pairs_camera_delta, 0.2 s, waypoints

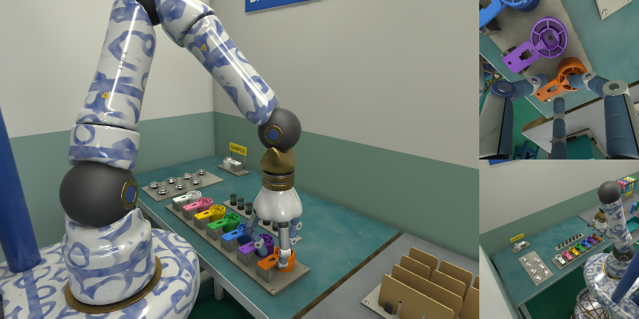R 74 187 582, 2 94 33, 93 10 -36, 36, tips 0 -27 147, 22 11 142, -24 14 147. Base. Camera 416, -1 -95 -32

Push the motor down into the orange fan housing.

position x=-4 y=+13 z=+3 rotation rx=-0.7 ry=-0.4 rz=+1.0 grip=+3 thumb thumb_x=+0 thumb_y=+0 thumb_z=+0 index index_x=+1 index_y=+3 index_z=+5 middle middle_x=+1 middle_y=-1 middle_z=+0 | base forward=-1 left=+0 turn_left=+0.0
